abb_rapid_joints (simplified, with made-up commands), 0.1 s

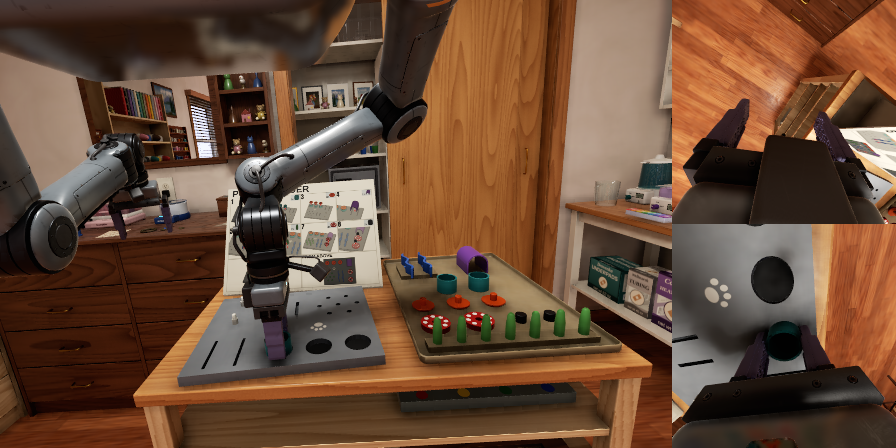R joints 60 9 -117 104 -66 -36 96, 216 -20 35, 0 0 -100, -100 2 0, 45. L joints 12 5 4 101 5 -97 8, 543 326 193, 28 8 -96, 30 -95 1, 94. Torso joints 638. Base. Camera -300 -103 361, 97 -6 -23, -8 -99 -8
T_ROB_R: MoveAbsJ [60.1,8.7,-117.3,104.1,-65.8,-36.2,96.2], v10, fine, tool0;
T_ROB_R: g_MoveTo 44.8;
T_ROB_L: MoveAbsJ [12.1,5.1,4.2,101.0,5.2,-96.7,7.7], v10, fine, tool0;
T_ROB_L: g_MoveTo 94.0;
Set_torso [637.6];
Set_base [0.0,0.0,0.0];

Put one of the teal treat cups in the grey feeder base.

T_ROB_R: g_MoveTo 59.8;
